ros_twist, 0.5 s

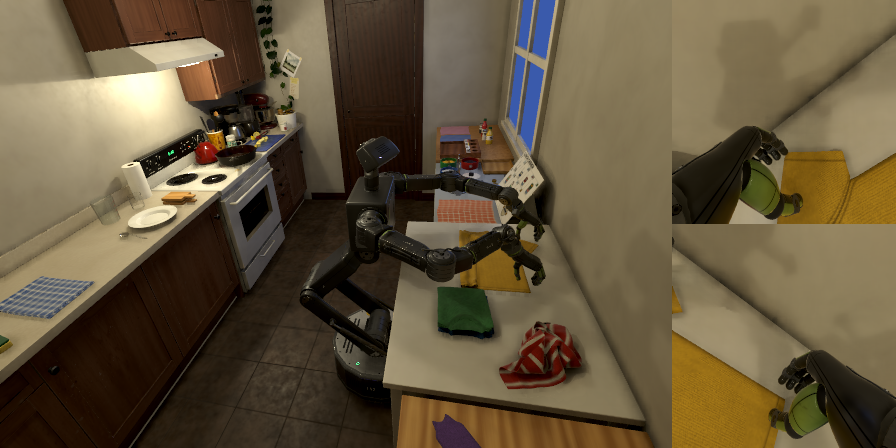R 629 -174 868, 0 0 -100, 100 -3 -1, 36, tips 15 22 124, 21 72 125, 4 73 125, -12 72 122, -28 74 109. L 687 127 863, -2 0 -100, -100 0 2, 57, tips 15 -11 125, 21 -83 126, 4 -83 125, -13 -82 122, -27 -83 109. Base. Camera 298 -1379 1795, -27 83 -49, 96 25 -11

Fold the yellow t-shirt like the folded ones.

right_twist: {linear: {x: -0.010, y: -0.010, z: -0.026}, angular: {x: 0.00, y: 0.00, z: 0.00}}
right_gripper: {position: 0.034}
right_thumb: {thumb_x: -0.001, thumb_y: -0.003, thumb_z: 0.001}
right_index: {index_x: 0.000, index_y: 0.000, index_z: 0.000}
right_middle: {middle_x: 0.000, middle_y: -0.002, middle_z: 0.000}
right_ring: {ring_x: 0.000, ring_y: 0.000, ring_z: 0.000}
right_little: {little_x: 0.000, little_y: 0.000, little_z: 0.000}
left_twist: {linear: {x: 0.023, y: -0.013, z: -0.024}, angular: {x: 0.00, y: -0.01, z: 0.02}}
left_gripper: {position: 0.043}
left_thumb: {thumb_x: 0.000, thumb_y: -0.013, thumb_z: 0.000}
left_index: {index_x: 0.000, index_y: 0.014, index_z: 0.000}
left_middle: {middle_x: 0.000, middle_y: 0.015, middle_z: 0.000}
left_ring: {ring_x: 0.000, ring_y: 0.014, ring_z: 0.000}
left_little: {little_x: 0.000, little_y: 0.011, little_z: 0.000}
cmd_vel: {linear: {x: 0.000, y: 0.000}, angular: {z: 0.000}}
